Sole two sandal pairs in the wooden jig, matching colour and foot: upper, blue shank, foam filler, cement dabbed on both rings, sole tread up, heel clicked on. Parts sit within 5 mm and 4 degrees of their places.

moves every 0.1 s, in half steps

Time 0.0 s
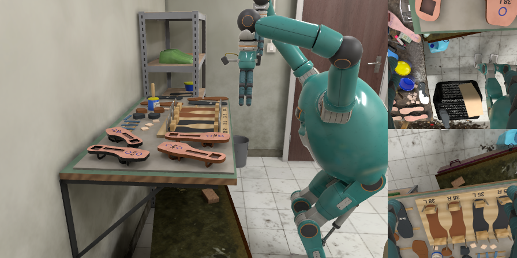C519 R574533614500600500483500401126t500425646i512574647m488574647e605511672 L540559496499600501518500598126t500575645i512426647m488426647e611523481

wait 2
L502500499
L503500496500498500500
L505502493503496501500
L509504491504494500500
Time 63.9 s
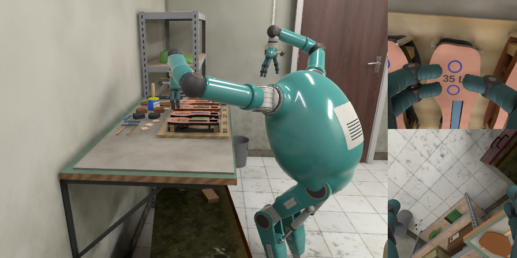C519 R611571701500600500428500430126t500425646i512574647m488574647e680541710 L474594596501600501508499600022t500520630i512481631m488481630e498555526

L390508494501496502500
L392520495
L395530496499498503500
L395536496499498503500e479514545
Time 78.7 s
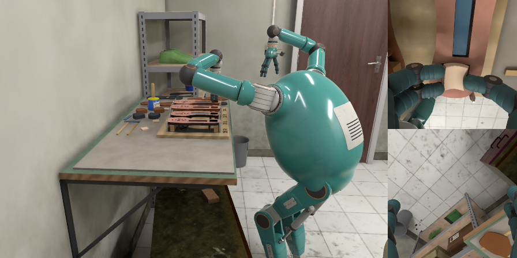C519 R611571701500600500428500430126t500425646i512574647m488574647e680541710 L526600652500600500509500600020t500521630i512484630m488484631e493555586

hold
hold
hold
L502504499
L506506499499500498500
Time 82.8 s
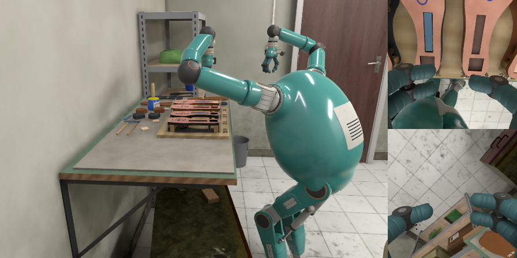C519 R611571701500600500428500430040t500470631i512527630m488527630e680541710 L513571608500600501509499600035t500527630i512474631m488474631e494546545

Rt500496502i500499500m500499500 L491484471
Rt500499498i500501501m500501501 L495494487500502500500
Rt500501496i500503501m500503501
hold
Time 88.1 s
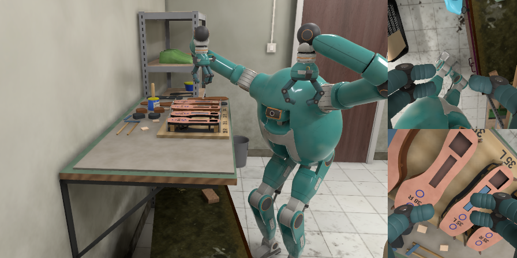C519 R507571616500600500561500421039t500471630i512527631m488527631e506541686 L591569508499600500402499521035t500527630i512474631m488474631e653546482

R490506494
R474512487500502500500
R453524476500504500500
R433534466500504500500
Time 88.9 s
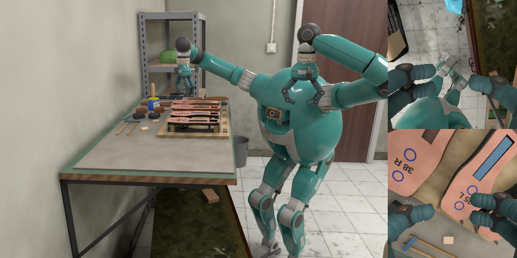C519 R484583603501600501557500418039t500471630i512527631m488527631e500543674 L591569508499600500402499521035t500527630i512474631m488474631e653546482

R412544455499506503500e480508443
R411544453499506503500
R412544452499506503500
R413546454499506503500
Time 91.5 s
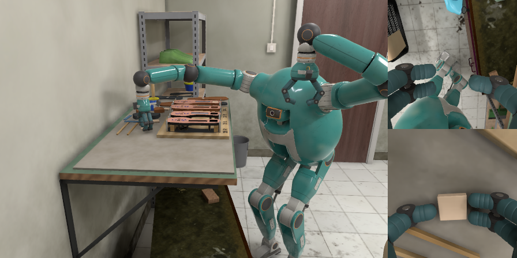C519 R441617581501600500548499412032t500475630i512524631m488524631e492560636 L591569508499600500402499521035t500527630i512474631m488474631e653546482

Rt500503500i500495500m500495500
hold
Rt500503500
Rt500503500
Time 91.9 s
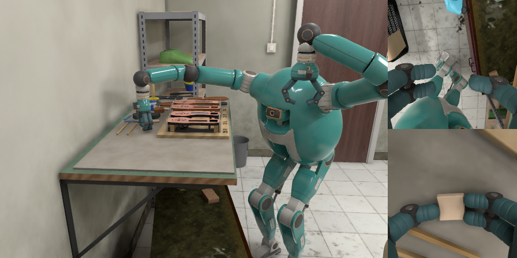C519 R441617580501600500548499412025t500478630i512520631m488520631e492560636 L591569508499600500402499521035t500527630i512474631m488474631e653546482

Rt500499500
Rt500499500i500499500m500498500
Ri500498500
hold
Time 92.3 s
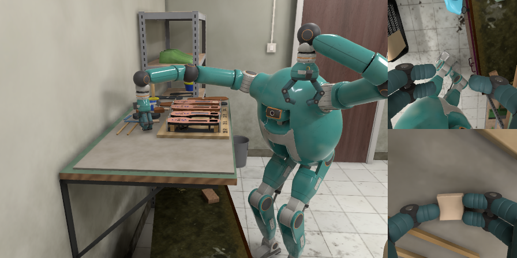C519 R441617580501600500548499412024t500477630i512519631m488518631e492560636 L591569508499600500402499521035t500527630i512474631m488474631e653546482

R500502500
Rt500501500m500499500
R500500500i500499500
R500488500
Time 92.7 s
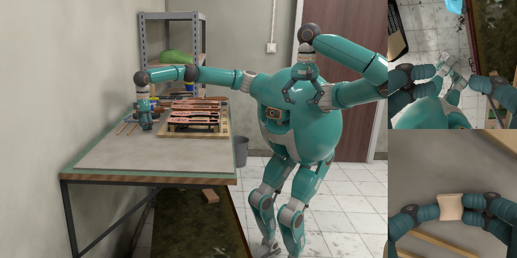C519 R441617580501600500548499412023t500478630i512518631m488518631e492560636 L591569508499600500402499521035t500527630i512474631m488474631e653546482

R504474500500502500500t500501499
R520456503500504500500i500499500m500499500
R538442507500508500500t500501499
R557434508500512500500m500499500e507452546
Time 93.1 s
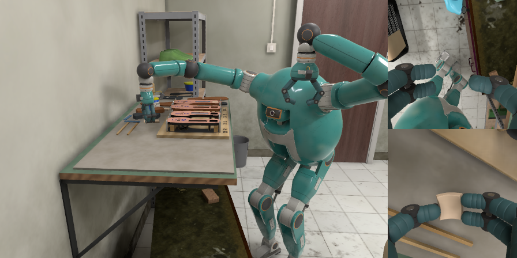C519 R447606581500600500544500410022t500478629i512517631m488517631e492556640 L591569508499600501402499521035t500527630i512474631m488474631e653546482

R569436510499514498500t500501500
R579442512499516498500i500499500
R582450512501518497500m500499500
R586468512501518497500
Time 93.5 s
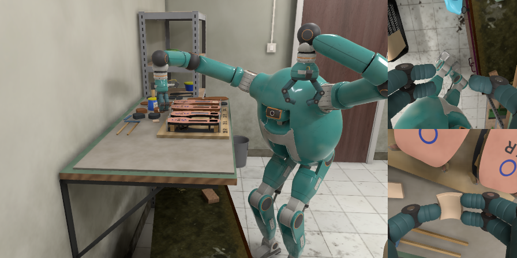C519 R464594584500600499533499405021t500479629i512517631m488517631e494547651 L591569508499600501402499521035t500527630i512474631m488474631e653546482

R591484512500518500500t500501500
R592496514500520500500i500499500
R594502513499520498500m500499500e510484535
R594504513501520497500
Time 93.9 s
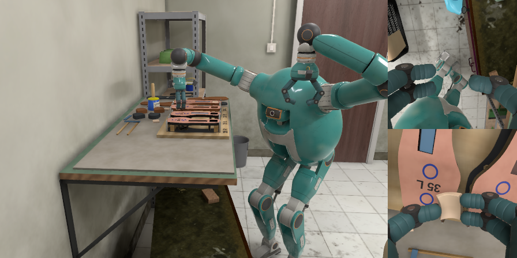C519 R484594587500600499519499402020t500479630i512516631m488516631e496544660 L591569508499600501402499521035t500527630i512474631m488474631e653546482

R594502513501520497500t500501500
R591502512499520498500
R592504514499520498500i500499500
R592504514501520497500m500499500
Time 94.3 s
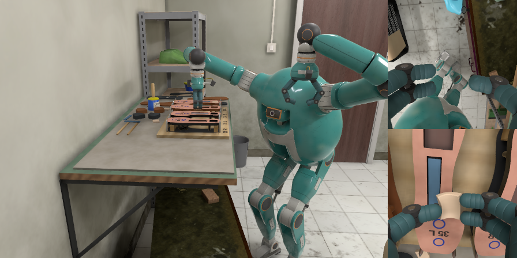C519 R505594590500600499504499400019t500480630i512516631m488516631e498542665 L591569508499600501402499521035t500527630i512474631m488474631e653546482

R591504512501520497500e509482504
R581510511500518500500
R567518509500514500500m500499499
R540524506501508497500
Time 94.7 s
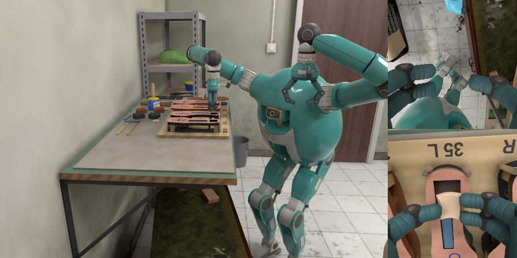C519 R521597592500600499492499400019t500480630i512516631m488515631e499539665 L591569508499600501402499521035t500527630i512474631m488474631e653547482

R517524502t500501500
R504516500m500499500
R500506500
Ri500499499
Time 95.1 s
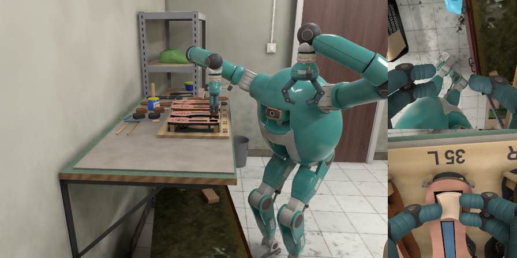C519 R522600592501600500491500400018t500480630i512515631m488515631e499540664 L591569508499600500402499521035t500527630i512474631m488474631e653547482

hold
hold
R498502501500502500500t500501499i500499500
R498506501501502502500
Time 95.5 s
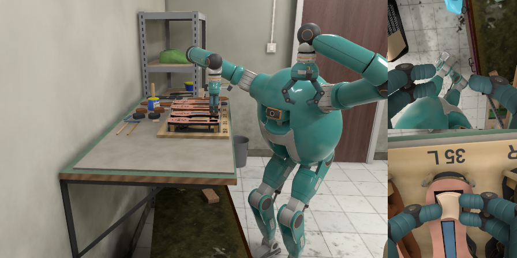C519 R522600593501600500490500400018t500480630i512515630m488515631e499540664 L591569508499600500402499521035t500527630i512474631m488474631e653547482

R500510500
R500510500
R500512500
R500510500
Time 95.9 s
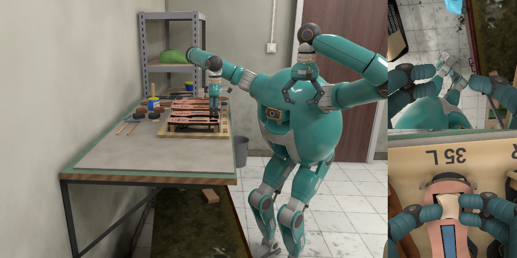C519 R522602593500600500490500400017t500481629i512514630m488514630e498541664 L591569508499600500402499521035t500527630i512474631m488474631e653547482

R500500500
hold
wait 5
Ri500501500m500501500
R500498500t500497500i500505500m500505500
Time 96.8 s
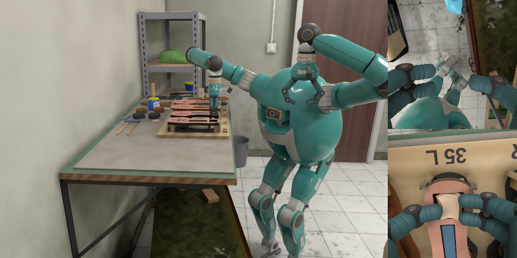C519 R522602593500600500490500400017t500480629i512515630m488515630e498541664 L591569508499600500402499521035t500527630i512474631m488474631e653547482

Rt500494500i500510500m500510500
Rt500493500i500510500m500510500
R500492500
R500484500i500503500m500503500
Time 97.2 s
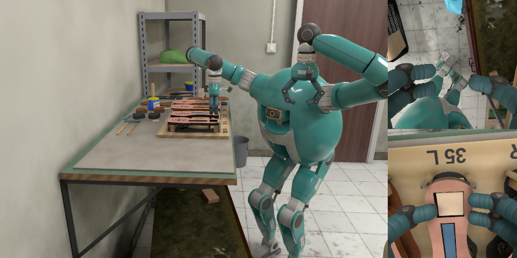C519 R522601593500600500490500400034t500474629i512525631m488525631e498540664 L591569508499600500402499521035t500527630i512474631m488474631e653547482

R500470500
R500460500
R500464500
R500476500
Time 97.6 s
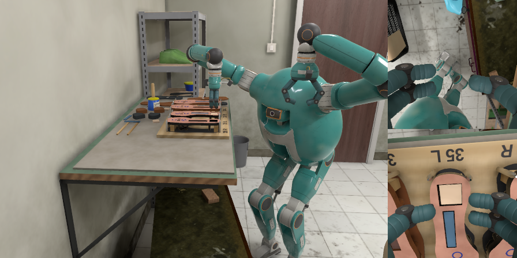C519 R522594593500600500490500400036t500473629i512525631m488525631e499538664 L591569508499600500402499521035t500527630i512474631m488474631e653546482

R500488500
hold
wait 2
Rt500495506i500506506m500506506
Rt500482515i500521515m500521515
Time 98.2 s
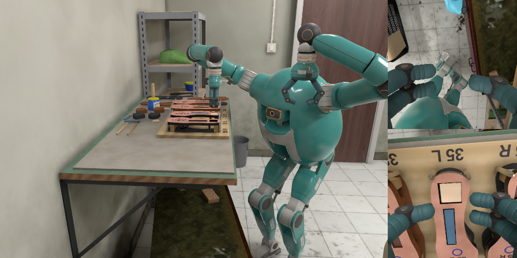C519 R522593593500600500490500400043t500470633i512529634m488529635e500538664 L591569508499600500402499521035t500527630i512474631m488474631e653547482

Rt500464517i500537516m500537516
Rt500464511i500540509m500540509
Rt500471501
hold
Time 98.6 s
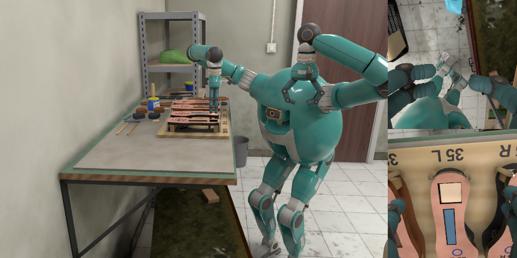C519 R522593593500600500490500400126t500429647i512572647m488572647e500538664 L591569508499600500402499521035t500527630i512474631m488474631e653547482

Ri500503499m500503499
hold
R498498501t500504500i500496500m500496500
R490492507500504500500t500513500i500488500m500489500
R479486520500508500500m500489500
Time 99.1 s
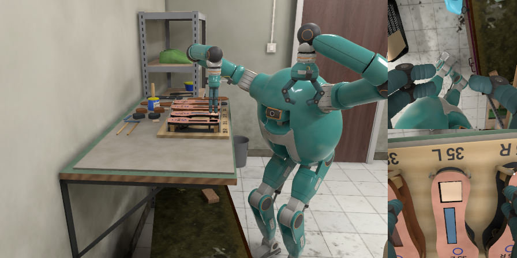C519 R521592593500600500489500401120t500431646i512568647m488568647e500538665 L591569508499600501402499521035t500527630i512474631m488474631e653547482

R462482539500516500500t500510499i500490499m500490499
R444482556500522500500t500507499i500490499m500490499
R432482564500526500500t500505500i500489500m500489500
R430482568500528500500t500505500i500488500m500488500
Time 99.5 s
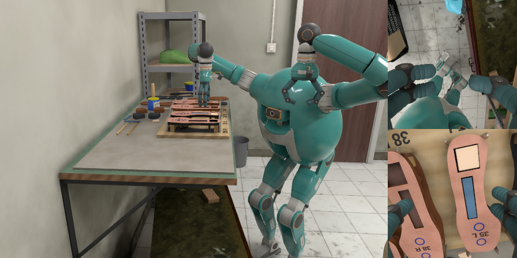C519 R510588604500600500474500403094t500443645i512554646m488554647e502542678 L591569508499600501402499521035t500527630i512474631m488474631e653547482

R430480568500528500500t500506500i500488500m500488500e524514565
R430480568500528500500t500508500i500488500m500488500
R431480570500528500500t500508500i500488500m500488500
R429482570503528501500t500509500i500488500m500488500
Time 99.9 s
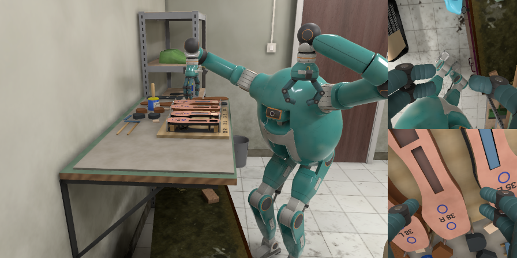C519 R495584619501600499454499411072t500451645i512540647m488540647e507546691 L591569508499600501402499521035t500527630i512474631m488474631e653547482

R428482569503528501500t500509500i500488500m500488500
R430480568501528502500t500509500i500488500m500488500
R430480568501528502500t500511500i500489500m500489500
R430482568500528500500t500512500i500495500m500495500
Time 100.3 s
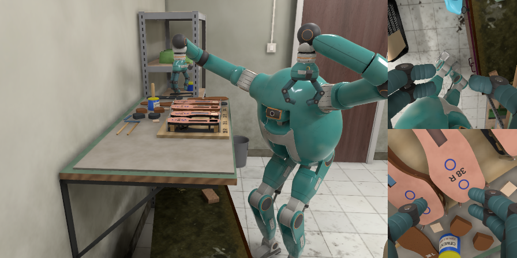C519 R479579634500600499437500423047t500462645i512525647m488526647e510549697 L591569508499600501402499521035t500527630i512474631m488474631e653547482

R430482568500528500500t500512500i500496500m500496500
R430480568503528501500t500512500
R430480568503528501500t500506498i500493498m500493498
R430482568501528502500t500502500i500499500m500499500
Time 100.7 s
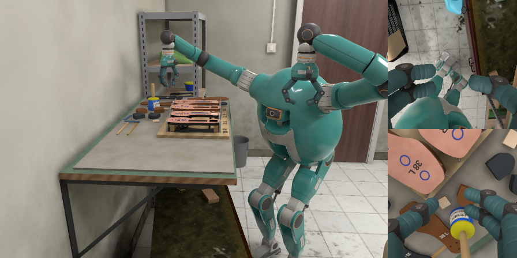C519 R463575649501600499422500438028t500476645i512521646m488521646e510549698 L591569508499600500402499521035t500527630i512474631m488474631e653547482

R430482568501528502500t500505499i500496499m500496499e498484488
R429482566501528502500t500514496i500491497m500491497e496476480
R428480569501528502500t500501500i500500501m500499500
R436488562501526502500t500497502i500505502m500504502
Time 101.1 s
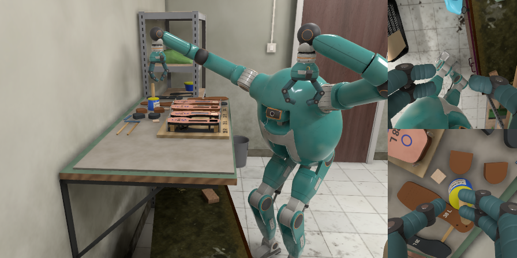C519 R448571664501600499410500456014t500484643i512515645m488515644e509546693 L591569508499600500402499521035t500527630i512474631m488474631e653547482

R451496545501520502500
R469500526501512502500m500504501
R486502512i500501500
hold
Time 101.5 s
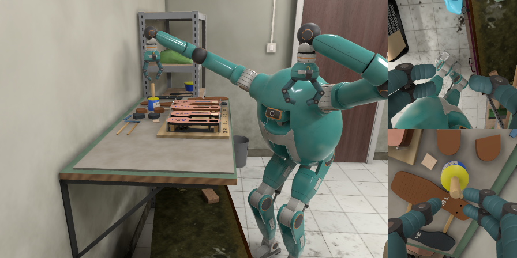C519 R441571671501600499406500465026t500478646i512521647m488521647e506544689 L591569508499600500402499521035t500527630i512474631m488474631e653547482

R500500500503500501500
hold
R499500498
R499502498
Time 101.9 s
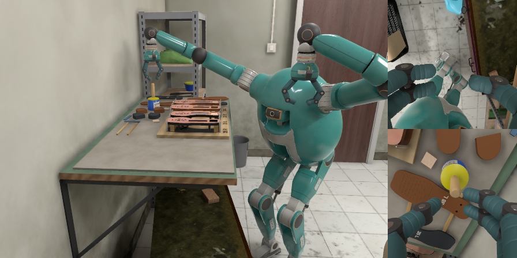C519 R441571671500600500406500465026t500478646i512521647m488521647e506544689 L591569508499600500402499521035t500527630i512474631m488474631e653547482

R499518498
R498534501
R498548501498500501500
R499554498
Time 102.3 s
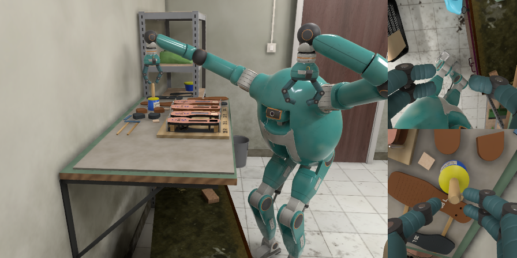C519 R440577671500600500406500465026t500478646i512521647m488521647e507547692 L591569508499600501402499521035t500527630i512474631m488474631e653547482

R499558498
R499558498
R500552500
R501540502
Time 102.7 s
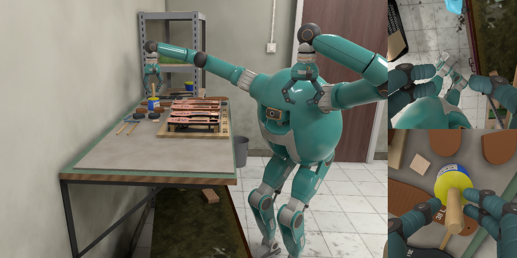C519 R440590670500600500406500465026t500478646i512521647m488521647e508551696 L591569508499600501402499521035t500527630i512474631m488474631e653547482

R500522500
hold
R500500500
hold
Rt500505500i500495500m500495500
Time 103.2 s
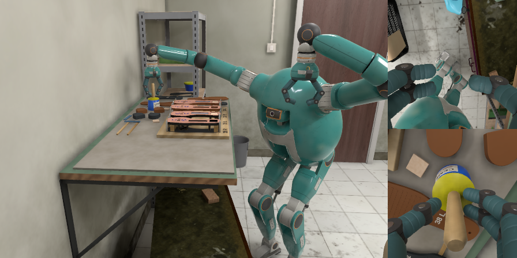C519 R440593671500600500406500465026t500478646i512521647m488521647e509551697 L591569508499600500402499521035t500527630i512474631m488474631e653547482

R500500500i500494500
Rt500506500m500495500
Rt500505500i500494500m500494500
R500502500t500505500i500494500m500495500
